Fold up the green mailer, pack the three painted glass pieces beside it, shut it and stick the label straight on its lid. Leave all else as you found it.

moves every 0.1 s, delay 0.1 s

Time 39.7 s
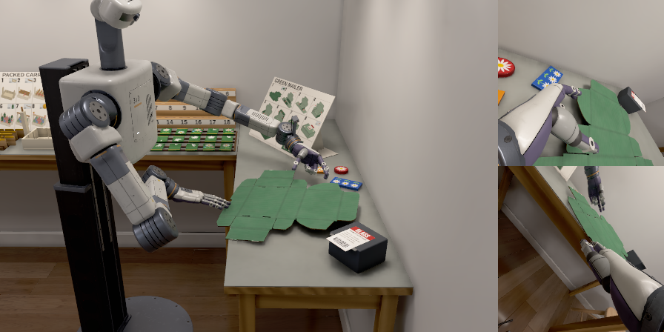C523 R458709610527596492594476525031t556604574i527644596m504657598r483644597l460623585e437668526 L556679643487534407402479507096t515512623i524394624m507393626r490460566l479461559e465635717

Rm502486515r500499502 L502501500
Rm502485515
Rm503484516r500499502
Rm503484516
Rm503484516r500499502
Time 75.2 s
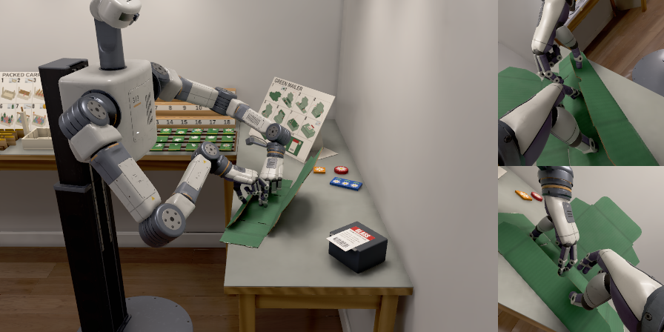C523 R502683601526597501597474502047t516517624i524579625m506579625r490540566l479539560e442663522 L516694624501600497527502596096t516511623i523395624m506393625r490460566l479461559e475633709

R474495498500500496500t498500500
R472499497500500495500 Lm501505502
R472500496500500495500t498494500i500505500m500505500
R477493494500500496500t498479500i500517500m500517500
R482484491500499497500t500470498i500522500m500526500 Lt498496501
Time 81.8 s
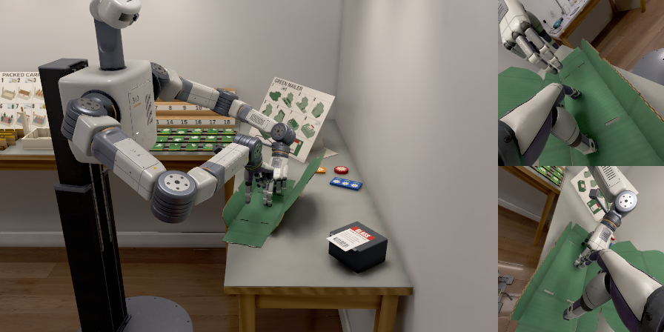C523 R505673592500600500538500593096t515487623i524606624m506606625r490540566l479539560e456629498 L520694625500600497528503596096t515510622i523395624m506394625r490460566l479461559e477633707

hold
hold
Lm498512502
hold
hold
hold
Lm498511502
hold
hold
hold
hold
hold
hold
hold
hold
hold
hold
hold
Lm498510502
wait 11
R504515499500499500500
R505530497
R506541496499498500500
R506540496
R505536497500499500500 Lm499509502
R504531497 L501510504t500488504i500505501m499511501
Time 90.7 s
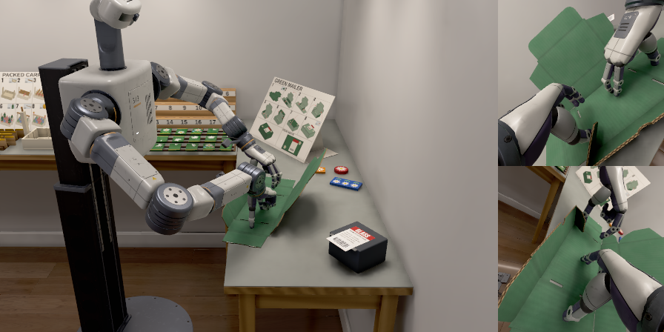C523 R508694590502600503535497593096t515486622i524606624m506609625r490540566l479539560e453638500 L514684628510599489411514543056t514488625i523417626m506417626r490460566l478461560e460631723

Rt498507501m500483502 L523504532499515503500
L528505541496512507500t502501500
Rt498507502m501482503 L531508545493505512500t500502500
Rm501482503 L533509546491500515500
Rm501481503 L535510542490497517500
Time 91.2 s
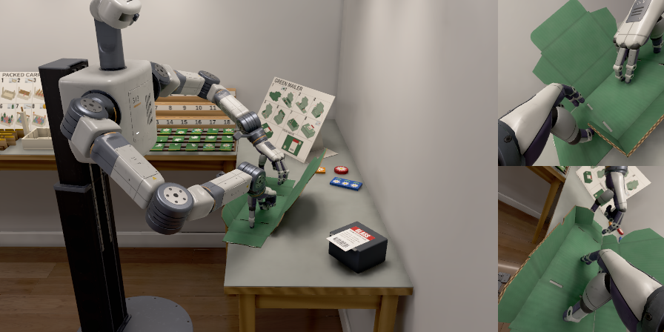C523 R508694591502600502535497593096t515486621i524606624m506609624r490540566l479539560e453638500 L522686642501599484418510557057t516489625i523417626m506417626r490460566l478461560e457620729

L538512534489495517500
L539513519488496514500
Rm501481503 L537515502488496511500
L528513488490497508500
L512508477
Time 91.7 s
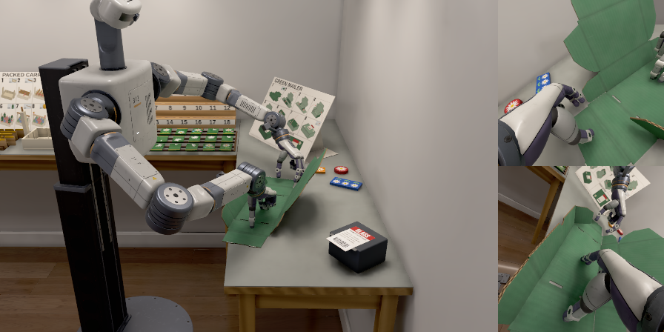C523 R508694591502600503536497593096t515485622i524606624m506608625r490540566l479539560e453638500 L540691653479591465414499551058t515490625i523417626m506417626r490460566l478461560e464625723

L496500477501501500500
Rm501480503 L484492483507504495500
L479487492512507491500
L477485494514509489500
L476488491515506490500
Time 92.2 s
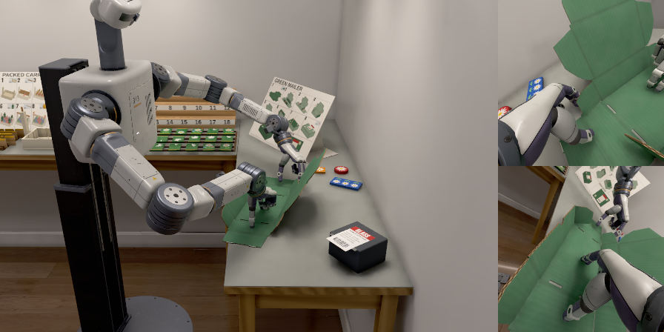C523 R508694591502600503536496593096t515486622i524606624m506608625r490540566l479539560e453638500 L536689646480593470416500554058t515490625i523417626m506417626r490460566l478461560e464623723

Rm501479503 L476493486514500492500
L477500482512493494500e500497501
L479505480510487495500i501500500
L482507478508484496500i501500499
Rt498506501m500478502 L484508477506483497500
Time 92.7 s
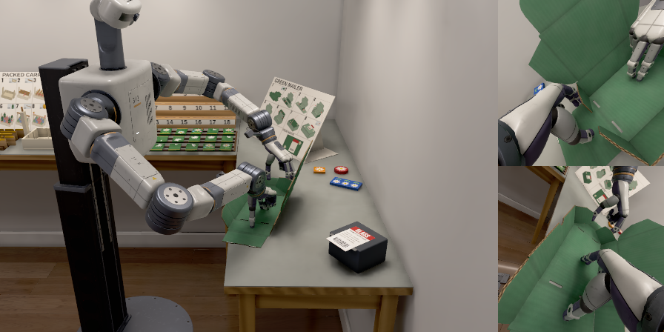C523 R508694591502600503536496593096t515486622i524606624m506608625r490540566l479539560e453638500 L526686641493599490414499551058t515490625i523416626m506417626r490460566l478461560e463620725

L488508477504484498500
L491508477502486499500i501500500
Rm501477502 L494508478501489500500
L495508479500493500500
L496508481500495500500
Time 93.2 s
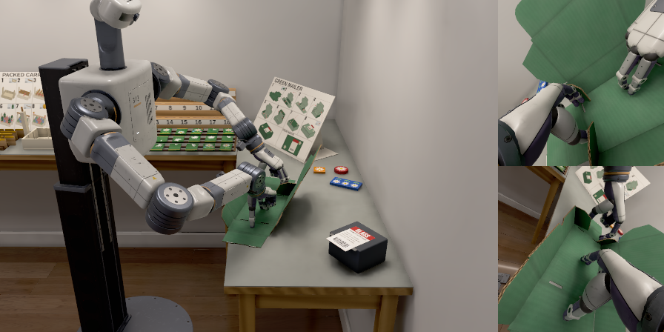C523 R508694591502600503536497593096t515487622i524606624m506607625r490540566l479539560e453638500 L519689631499600495404501528058t515490624i524417625m506417626r490460566l478461560e468630717

L496507482500497501500
L497506486500498501500
L499504492
Li500500501
hold
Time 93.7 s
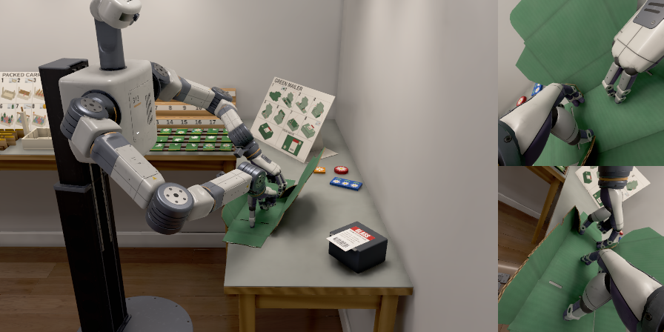C523 R508694591502600503536497593096t515487622i524606624m506607625r490540566l479539560e453638500 L517691625499600494403500524058t515490624i524417625m506417626r490460566l478461560e470634713

hold
Rt499506501
Rm500477502 Lt501501500i500499500
hold
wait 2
Rm500478503 Lt501501500
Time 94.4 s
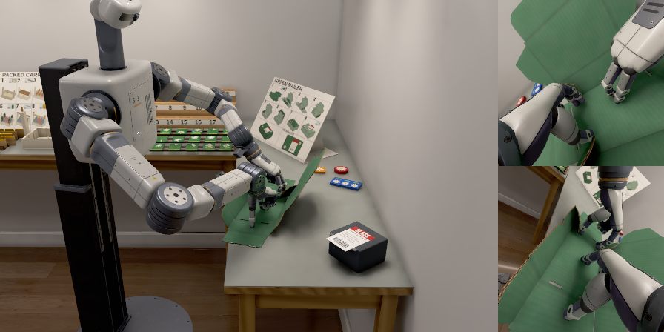C523 R508694591502600503535497594096t515487622i524606624m506606625r490540566l479539560e453638500 L517691624499600494403500524057t515490624i524417626m506417626r490460566l478461560e470634713

L502502499i500498500
Rt499505501
Rm500479502 Li500498499
hold
Rm501480502 L501502500
hold
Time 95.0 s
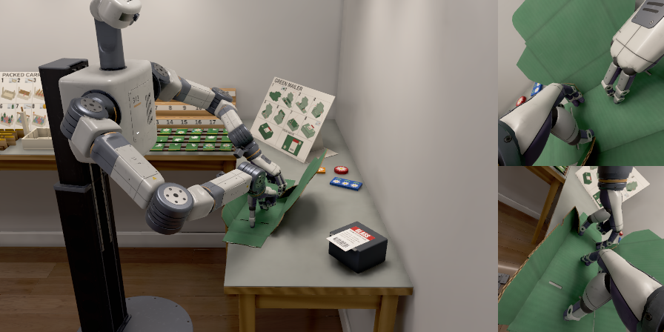C523 R508694591503600503535496594096t515487622i524606624m506605626r490540566l479539560e453638500 L517691624499600494403500524058t515490624i524416625m506417626r490460566l478461560e470635713

Rt500505501m501481502 Li499499500
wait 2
Rm500482502
Li500500501
Rt500505501
hold
Rm500483502 L503501504502501500500i501500500
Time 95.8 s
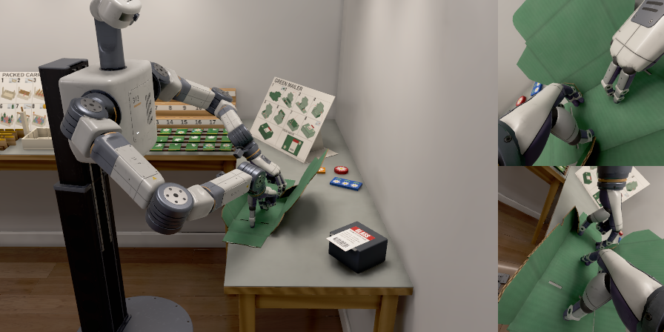C523 R508694591503600503535496594096t515487622i524606624m506605626r490540566l479539560e453638500 L517692624499600494403500524058t516490624i523416626m506417626r490460566l478461560e470635713

L505501512504502499500
L508500521505504499500
L510499527503505499500t499500500
L511498531502506500500
Rm500484501 L512498533501507500500t499499500i500501500m500502500e486476522
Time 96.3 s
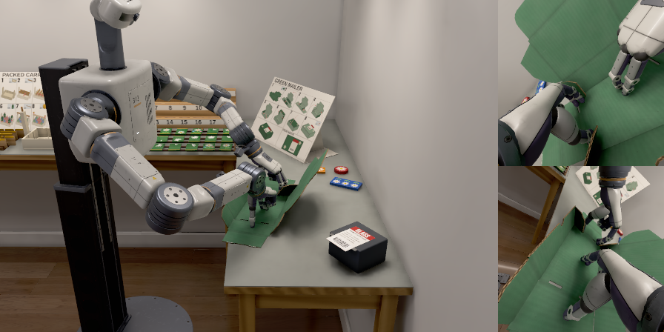C523 R508694591503600503535496594096t515487622i524606624m506605626r490540566l479539560e453638500 L519691632500600499404500529058t515490624i524417626m506417626r490460566l478461560e466629719

L512498536504508499500t500490500i500510500m500505500e487475520
L511499539507508498500m500505500
Rt501505501 L509500541511508497500t500496500i500505500m500505500
Rm501485502 L509500543514508497500t500497500i500502500m500506500
L508500544515509496500t501492499i499506499m500505499r500500499l500500499
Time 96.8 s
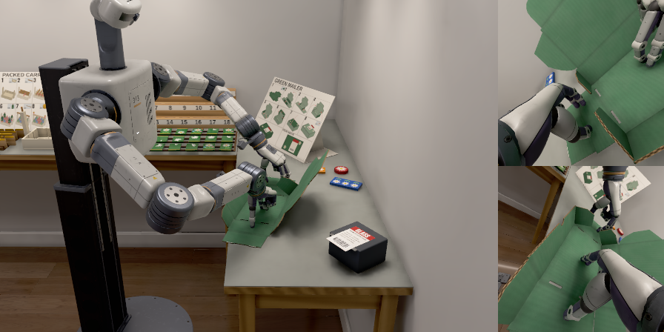C523 R508694591502600503535497594096t515487622i524606624m506606625r490540566l479539560e453638501 L524690651504599510409499541043t515482625i524425626m506423626r490460566l478461560e460620727

L508501544515509496500t502474493i498515497m500512496r500500497l501500497
R497516495m500485503 L508501544515509496500t500492499i499504499m500505499r500500499l501500499
L508501544515509496500t499508501i501495501m500498501r500500501l500500501
L507501534512507497500
L505501519i501495501l500500501
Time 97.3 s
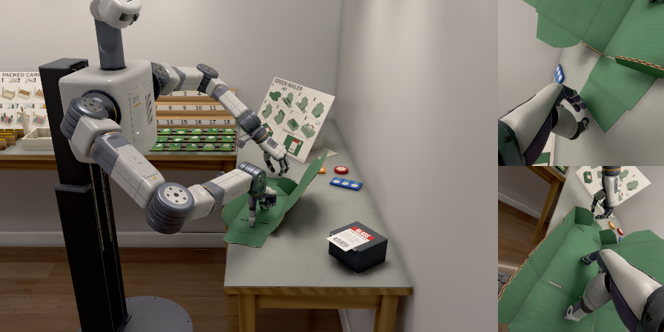C523 R508694591502600503535497594096t515488622i524606624m507606625r490540566l479539560e453638500 L527689672513594532415494553029t515474623i523430625m506429625r490460566l479461559e453613732

hold
L502501500501500500500
hold
Rm500485503
hold
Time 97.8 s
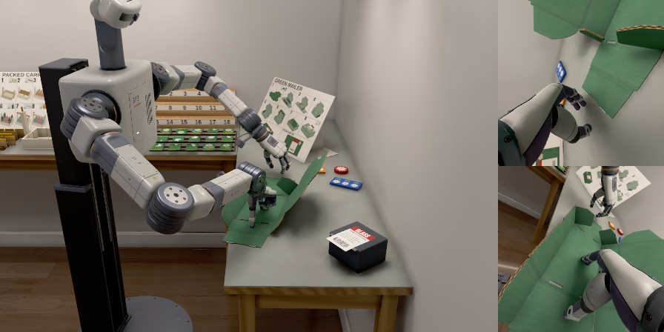C523 R508694591502600503535497594096t515488622i524606624m506606625r490540566l479539560e453638500 L528689675515592535416493554038t515480624i524427626m506427625r490460566l479461560e453613732

hold
hold
hold
hold
hold
hold
Rt501505501m500486502
hold
hold
hold
Rt502505501
hold
Rt502504501
hold
hold
hold
hold
hold
hold
Rt502505501m500487502
hold
hold
hold
Rt502504501
hold
hold
hold
hold
hold
hold
Rm500487503
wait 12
Rm500488502
hold
hold
hold
Rt502505501
Rt502504501
hold
hold
hold
hold
Rt502505501
hold
hold
Rt502504501
hold
L501502500
Rm499488502 L501506499
L501511498
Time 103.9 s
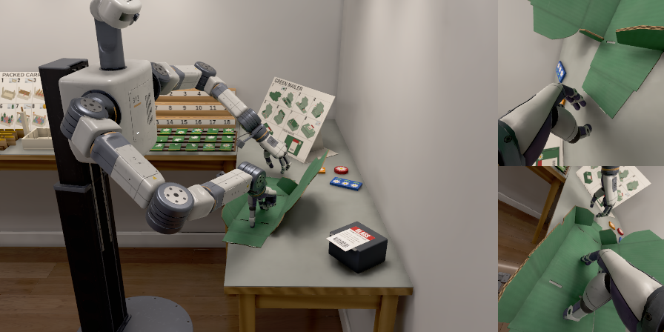C523 R508694591502600502535497594096t515488622i524606624m506606625r490540566l479539560e453638500 L528690675515592535416493554038t515480624i524427626m506427625r490460566l479461560e453613732

L501515497
L500514496
Rm500488503 L500509493
L498506491
L497505488i501497500
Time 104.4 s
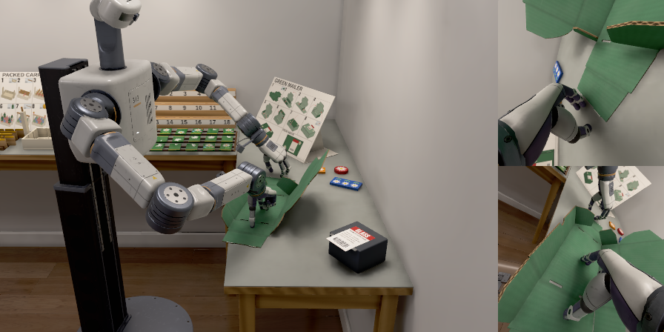C523 R508694591502600502535497594096t515488622i524606624m506606625r490540566l479539560e453638500 L527693673516592535416494554036t515480624i523430625m506427625r490460566l479461560e455616731

L497505489498500502500
L499505493493500506500
L500505497487500510500i502495501
L501505499483500513500i503494501
L501504499481500513500i503493501
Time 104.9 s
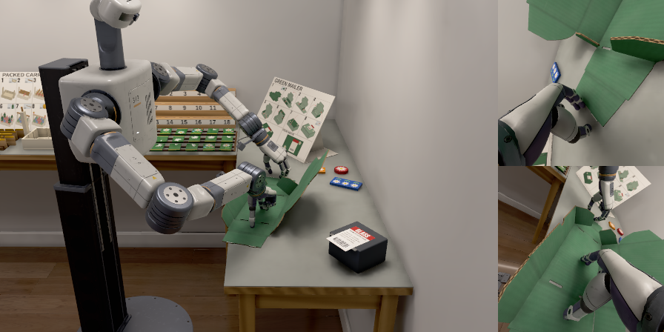C523 R508694591502600503535497594096t515488622i524606624m506606625r490540566l479539560e453638500 L527694671507597523416493554036t515480624i521430624m506427625r490460566l479461560e454614732

L501503499480500512500
L501502498479500511500i504492502
L502500498479500511500
L503498497479500511500
L503496496480500511500i505493501
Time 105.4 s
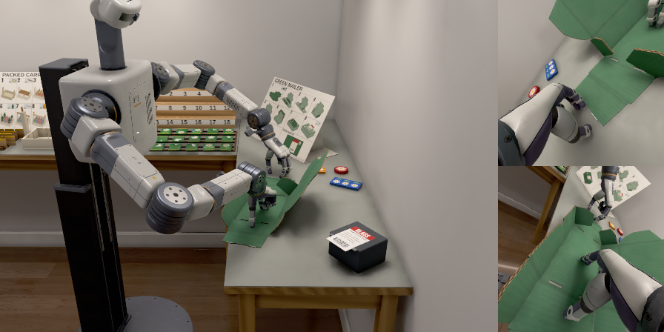C523 R508694591503600503535497594096t515487622i524606624m506606625r490540566l479539560e453638500 L527694673490599492416495554037t515480624i521428625m506427625r490460566l479461560e452611733

Rm500489502 L503494495481500511500i506492501
L502492493482500511500
L501491491482501511500i506491501
L500491488484501510500
L498492486486501509500i506490501e505504497
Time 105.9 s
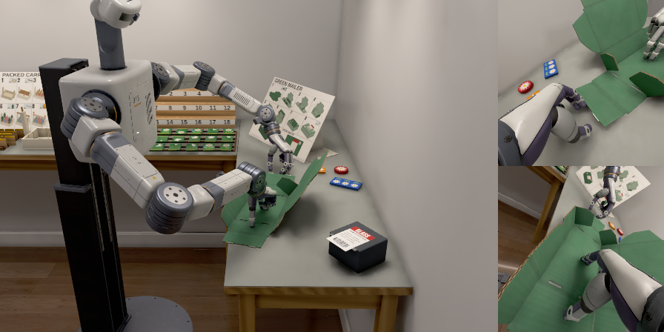C523 R508694591503600503535497594096t515487622i524606624m506605625r490540566l479539560e453638500 L528690672476592468415497553037t515480624i524429625m506427625r490460566l479461560e452612733

Rm500491502 L497493484488501508500i505489501e505503497
L496495482489502507500i505488501
Rm500491503 L495498481491502507500i504487501
Rm500491503 L494502483493502505500i504486501
L494511486495501500500i502485502
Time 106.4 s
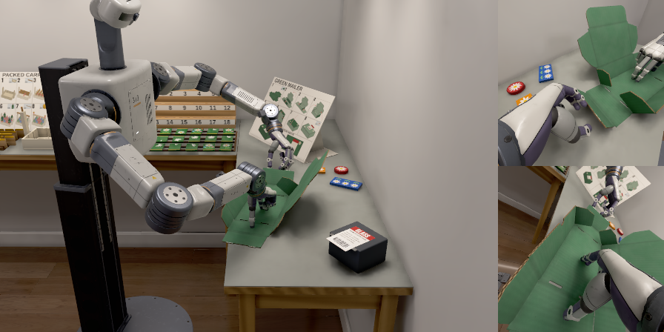C523 R508694591503600503535497594096t515487622i524606624m506606625r490540566l479539560e453638500 L526684667468582453416498553036t515480624i526430624m506427625r490460566l479461560e454614732

L495520489496501494500
Rm500491502 L494527490497501492500i500485502
L493531488498502492500i499484502
Rm501491502 L491533483499502495500i498483503
Rt504504501 L489532479500503497500i498481504
